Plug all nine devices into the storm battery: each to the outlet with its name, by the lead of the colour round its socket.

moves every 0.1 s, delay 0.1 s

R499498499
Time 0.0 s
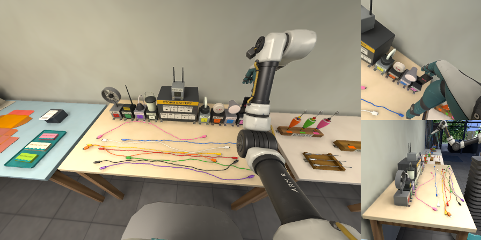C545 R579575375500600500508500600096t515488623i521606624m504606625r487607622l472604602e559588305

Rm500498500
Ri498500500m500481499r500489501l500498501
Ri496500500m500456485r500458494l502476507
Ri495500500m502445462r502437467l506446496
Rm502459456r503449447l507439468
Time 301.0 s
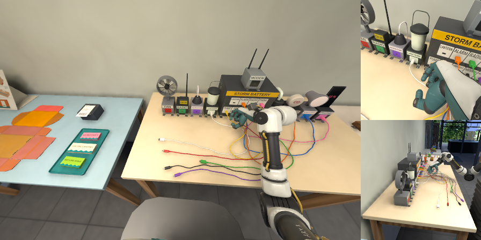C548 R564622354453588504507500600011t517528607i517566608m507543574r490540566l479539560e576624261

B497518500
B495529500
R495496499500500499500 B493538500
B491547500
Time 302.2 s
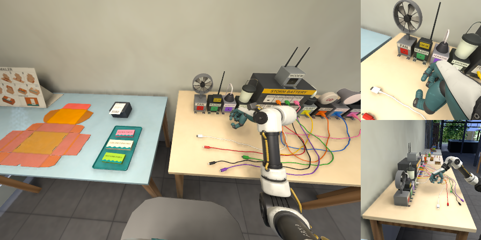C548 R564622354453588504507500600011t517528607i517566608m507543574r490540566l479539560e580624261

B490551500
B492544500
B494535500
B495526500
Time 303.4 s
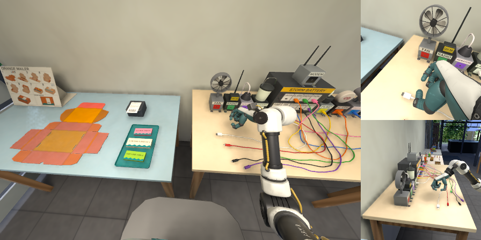C548 R564622354453588504507500600011t517528607i517566608m507543574r490540566l479539560e576624261

hold
hold
R494514499
R488529498
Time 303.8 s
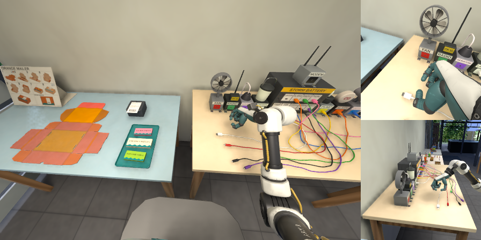C548 R564622354453588504508500600011t517528607i517566608m507543574r490540566l479539560e576624261

R484540498
R486540498
R488539498
R490538498
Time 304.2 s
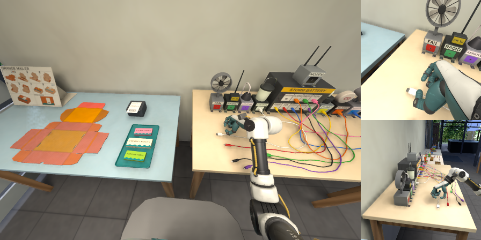C548 R559637353453588503507500600011t517528607i517566608m507543574r490540566l479539560e568629257

R494530499
R496523499
R499511499500500500500
R499504499
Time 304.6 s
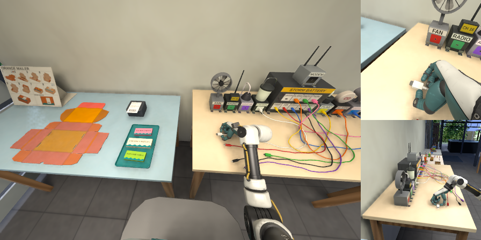C548 R557648353453588503507500600011t517528607i517566608m507543574r490540566l479539560e563632253

hold
Rt500505500i500495500
Ri501495500
Ri501495500
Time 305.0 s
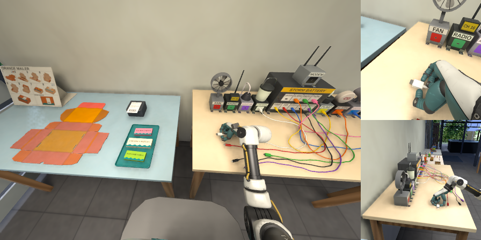C548 R557649353453588503507500600008t517530607i518564608m507543574r490540566l479539560e563632253

Rt500501500
Rt500502498i500496498m500500499r500500499l500500499
Rt501507496i502491495m500500497r500500497l500500497
Rl501500497
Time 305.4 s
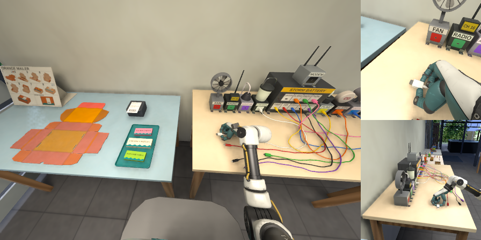C548 R557649353453588503507500600005t518532606i518561608m507543573r490540565l479539559e563632253

Rt500503498i500496498m500500497r500500497
Ri500496498m500500497r500500497l501501497
Rm500500497
Rm500500497r500500497l500500498
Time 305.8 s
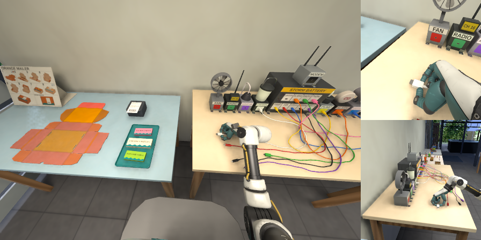C548 R557649353453588503507500600005t518532606i518562608m507543569r490540561l479539555e563632253

Rm500500497r500500497l500500498
R500491500500501500500t500505497i501493496m500500497l500500498
R501477500500504500500t500506497i501492496m500500497r500501498l500501498
R505467501501509500500t501508497i502490496m500501498
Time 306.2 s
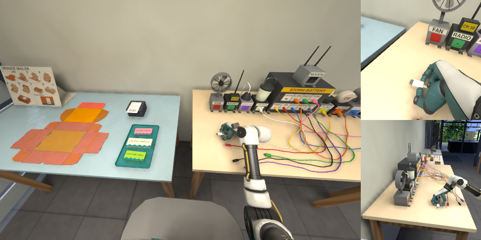C548 R557648353453588504508500600005t518532606i518562607m507543565r490540558l479540553e563632253

R511469503500514500500m500501498r500501498l500501499
R516475505500519500500r499501499l500501499
R518481506500520500500m500501499r499501499
R518485505500521500500t500509496i501490495r499501499l500501499
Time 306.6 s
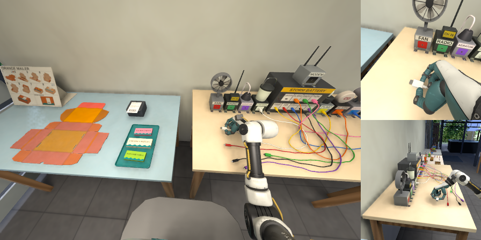C548 R562637355454588513528500596005t518532606i519561608m507544563r490542557l478541551e564631255

R517487505500521499500
R516488505500521499500
R515489505500521499500t500510495i502489494r500501500
R515490505500521500500t500509496i502490495
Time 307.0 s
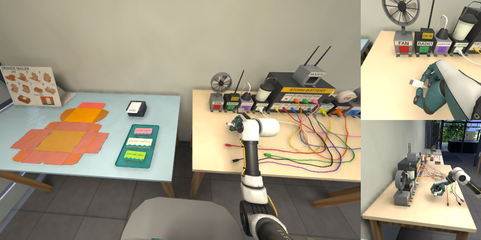C548 R569633358460588525553500585006t518532606i518561608m507545563r490542556l478542551e561631257

R515490505500521500500t501510495i502489494
R514490504500521500500t501509496i502490495
R514490504500521499500
R514489505500521499500
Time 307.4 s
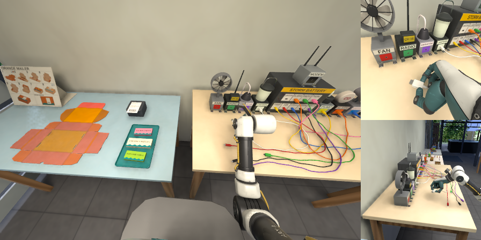C548 R576629360468588535575500567006t518532606i518561608m507545563r490543556l478542551e556631260

R514490505500521499500
R514489505500521500500
R515489505500521500500
R515489506500521500500
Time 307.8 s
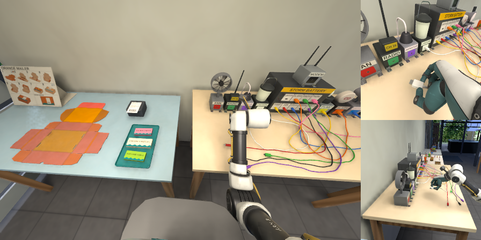C548 R582626363479588542590500543006t518532606i518561608m507545563r490543556l478542551e551629266

R516489506500521500500
R517488507500521499500
R518487507500521499500
R520486508500520500500
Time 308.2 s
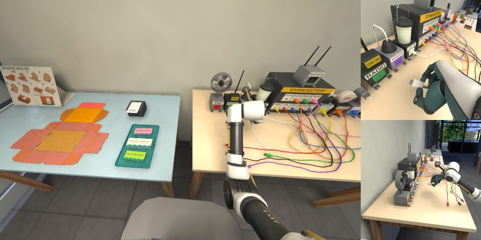C548 R590622365492588546599500517006t518532606i518561608m507545563r490543556l478542551e549625273

R523485509500520500500
R520486508500516500500
hold
R502496500500503499500
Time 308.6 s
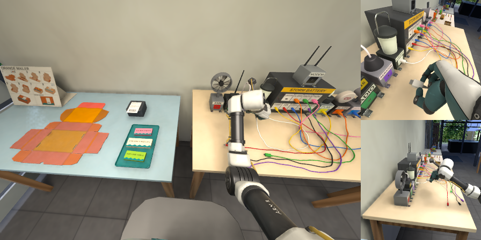C548 R598618369503588547600501493006t518532606i518561608m507545563r490543556l478542551e551618281

hold
hold
R499498499
B501494500
B503484500
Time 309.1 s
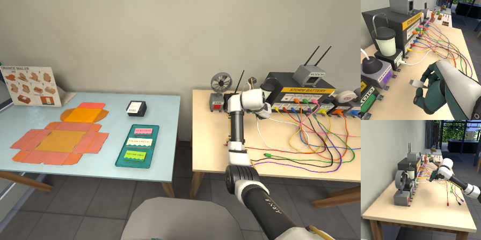C548 R598618369504588547600500492006t518532606i518561608m507545563r490543556l478542551e551617282

B506471500
R504500500500500501500 B509460500
R504500500 B511450500
B512444501
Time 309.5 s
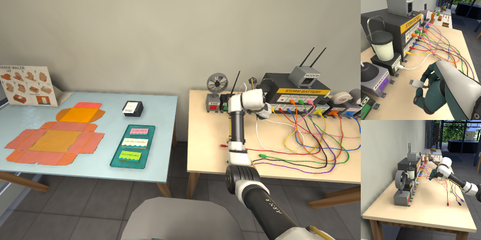C548 R600617369504588547600499492006t518532606i518561608m507545563r490543556l478542551e554617283

B513439501
B513438501
B512439500
B512442500
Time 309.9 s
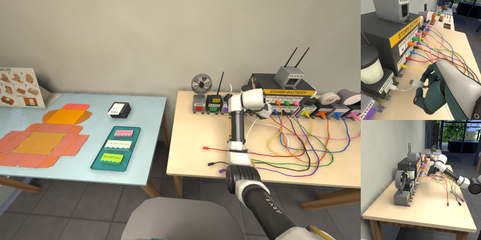C548 R599618369504588547600500492006t518532606i518561608m507545563r490543556l478542551e552617282

B511448500
B509456500
B507467500
B505478500
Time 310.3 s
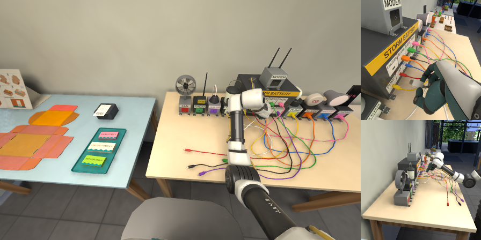C548 R598618369503588547600500492006t518532606i518561608m507545563r490543556l478542551e549617282

hold
hold
hold
hold
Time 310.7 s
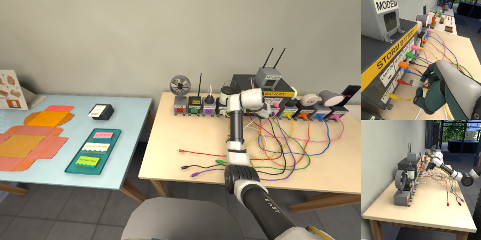C548 R597617369503588547600500492006t518532606i518561608m507545563r490543556l478542551e549617282

hold
hold
hold
hold
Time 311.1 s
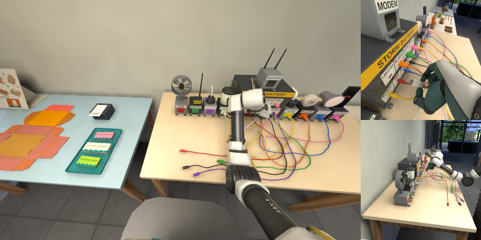C548 R599618369504588547600500492006t518532606i518561608m507545563r490543556l478542551e552617282

hold
hold
hold
R501504515500500499500
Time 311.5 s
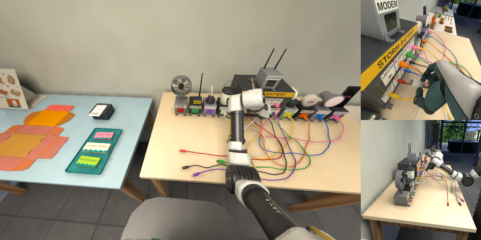C548 R598617369504588547600500492006t518532606i518561608m507545563r490543556l478542551e551617282

R502508530500500498500
R502508536500499498500
R501503529t500510495i502488492
R500499516t501513494i503486491
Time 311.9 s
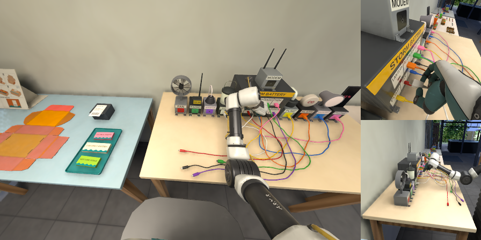C548 R599620378505588546600499492006t518532606i518561608m507545563r490543556l478542551e551613287

Rt501515493i504484490
R499498499t500510496i502488493m500500499r500501499
Rt500508496i501490494
hold
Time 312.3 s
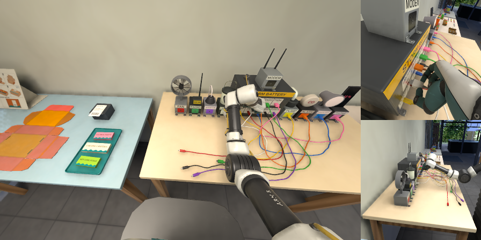C548 R600621382505588547600498493006t518532607i518561608m507545563r490543556l478542551e551610290

hold
R500498501500499500500
R500498503501498501500
R500498504501498502500
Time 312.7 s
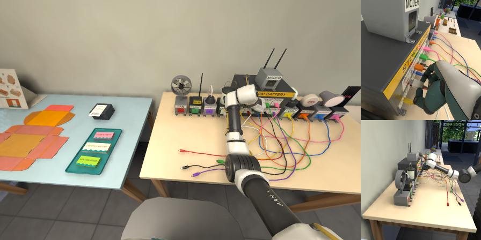C548 R600621382505588547600498493006t518532606i518561608m507545562r490544555l478542550e551610290

R500498504
R499497503
R499498502
R499498502
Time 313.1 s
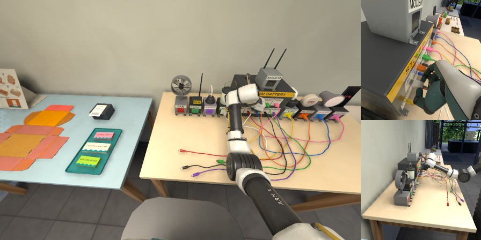C548 R600621384502588547600500495006t518532606i518561608m507545562r490544555l478542550e552609291

R499498503
Rt500509496i502489494m500500501
Rt501512495i503487492
Rt501514494i503485491
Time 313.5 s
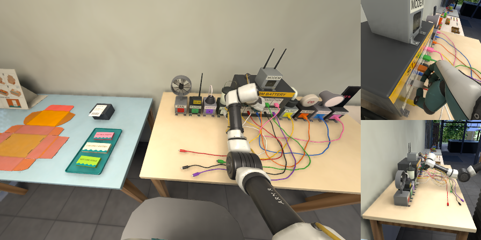C548 R600621385502588547600500495006t517532606i518561608m507545562r490544555l478542550e552608291

Rt502516492i504483489
Rt503517491i502482488
Rt503519489i502480486
Rt503517491i504483489
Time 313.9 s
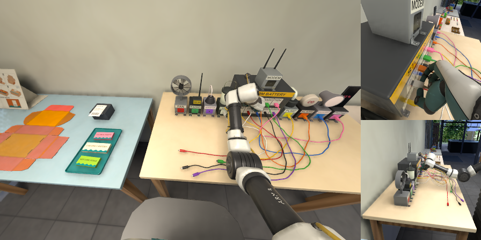C548 R600621385502588548600500495006t516532607i518561608m507545563r490544555l478542550e552608291

Rt503518490i504482488
Rt503520489i505480487
hold
Ri504481487
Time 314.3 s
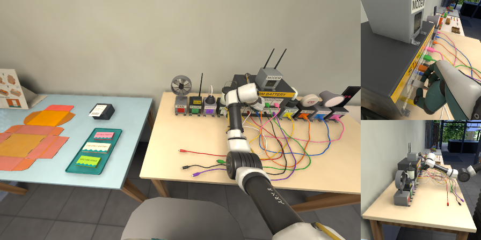C548 R600621385502588548600500495006t518532607i518561608m507545563r490544555l478542550e552608291

hold
hold
hold
hold
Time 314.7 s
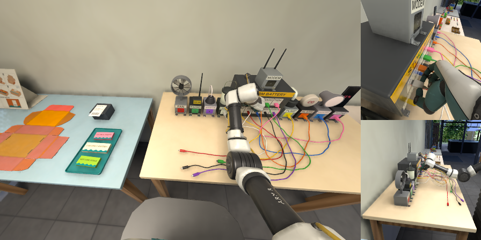C548 R600621385502588548600500495006t518532607i519561608m507545563r490544555l478542550e552608291

R498498501
R498498502
R498498504
R498497505
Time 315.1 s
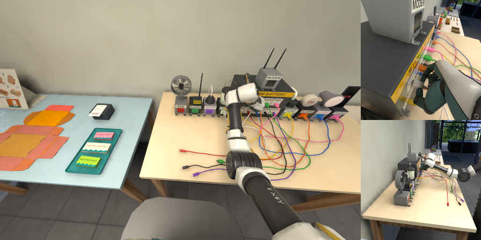C548 R600621385502588547600500495006t518532607i519561608m507545563r490544555l478542550e552608292

R497497506
R497497506
R497498505
hold
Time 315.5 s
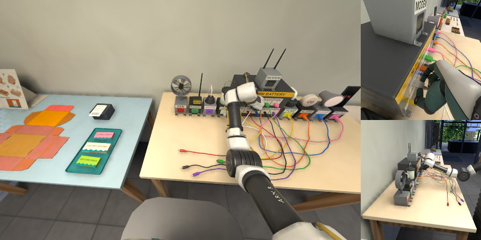C547 R600621387503588547600500495006t517532607i519561608m507545563r490544555l478542550e551607293

hold
R498498505
R498498506
hold
hold
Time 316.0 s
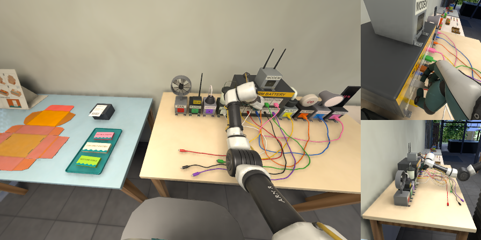C547 R600621387503588547600500494006t516532607i519561608m507545563r490544555l478542550e552606294

R499499504
R500499503t504515492i503485491
R500499502t501505498i501494498
Rt501499500i501501500
Rt500497500i500503500
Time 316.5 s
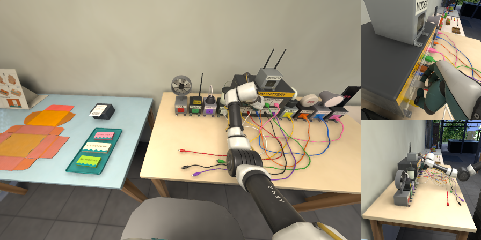C547 R600620387503588548600500495006t516532607i518561608m507545563r490544555l478542550e552606293

Rt500495502i500504500
Rt500496501i500503500
Rt501499500i500503500m500499502r500499501l500499501
hold
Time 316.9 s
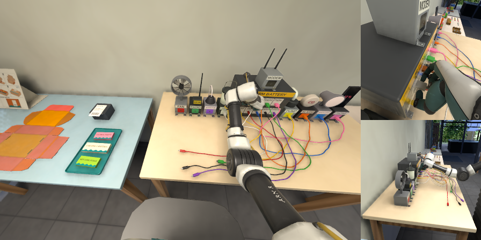C548 R600621387502588547600500495012t516527608i518564608m507545563r490544556l478542550e552606293

Rt500501499i499503500m500500501
hold
hold
R500497497
R499494494
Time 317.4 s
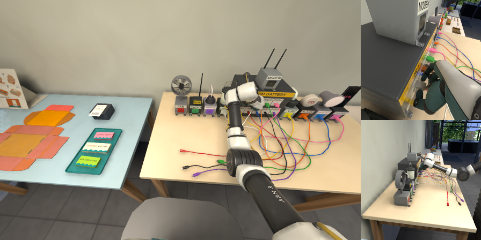C548 R600621387503588547600500495012t516528607i518566607m507545564r490543557l478541551e552606293

R499487488i500502501
R498481483
R497478479t501500500i500499500m500499504r500498503l501499503
R497479479m500500506r500498506
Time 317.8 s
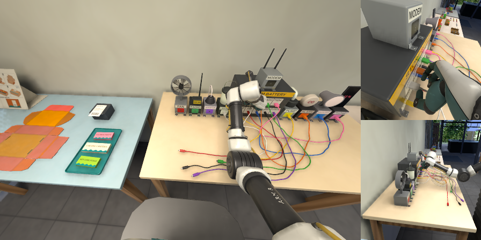C548 R600616383502588548600500495013t516528607i518568608m507545564r490542557l478541551e552608291

R498485486m500500506r500499506l501499506
Rm500500506r500500503
Rr500500502l500500504
Rr500500502
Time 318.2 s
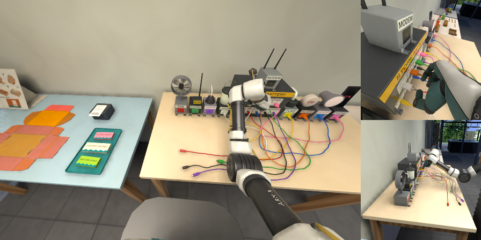C548 R600612379502588548600500495012t517528607i518566608m507544572r490541563l479539557e552610290

Rm500500501
R497495491500498499500t501501499i500498499r500500502
R495490477500495499500t501505498i501495498m500500499r500499500l501500499
R491492466500491500500t500502499i500498499m499500500r500500501l501499500
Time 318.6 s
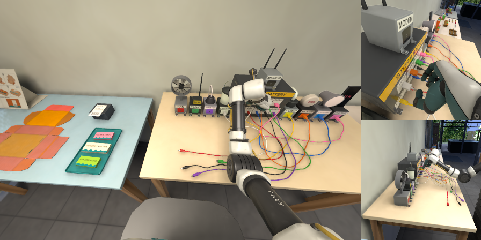C548 R599611377502588547600500496010t517529606i518565607m507544574r490541565l478540559e552610289

R486500463500485500500t500505498i500495498m500500498r500500498l501500499
R483509466500481500500t500499501i500500501m500500501r500500501l500500501
R483513471500479500500i500501501l500500501
R485512475499479500500
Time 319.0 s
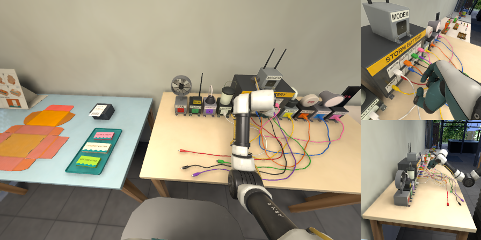C548 R594612364493588547599499516005t518532605i518562607m506544573r490540565l479539559e554620279

R486512478499479500500
R486511478500479500500
R486512479500479501500t500499500
R487511479500479500500
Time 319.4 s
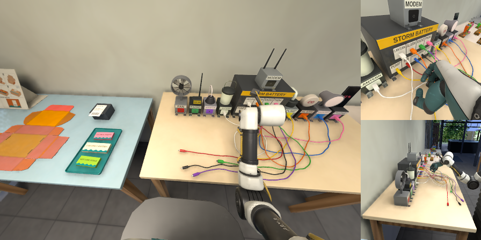C548 R588618355480588543590499543008t518530606i518564607m506544574r490540566l479539560e558627266

R487511480500479500500
R487510481500479500500
R487510481500479501500
R487510481500479500500
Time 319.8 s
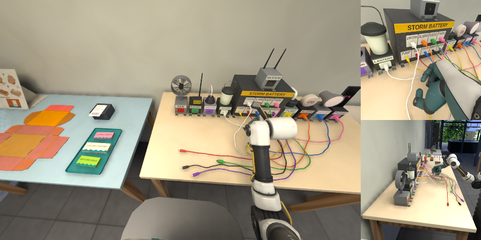C548 R583622348469588535575499566009t518530606i518564607m506544574r490540566l479539560e568630253

R486511480500479500500
R485512479500478500500
R485512478500478501500
R485513477500479501500
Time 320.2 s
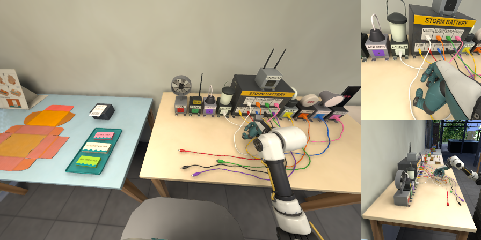C548 R578628340461588525553500585009t518530606i518564607m506544574r490540566l479539560e582628239

R484514476500479500500
R481516475500480500500
R480516473500481500500
R483514477500486500500
